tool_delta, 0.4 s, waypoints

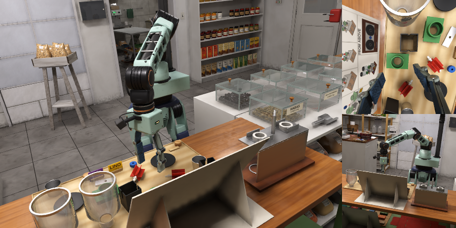R -103 483 721, 0 100 0, -78 0 63, 76. Base. Camera 647, -3 41 91, 100 8 0

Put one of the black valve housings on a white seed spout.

R558548535499500529500 B500500500
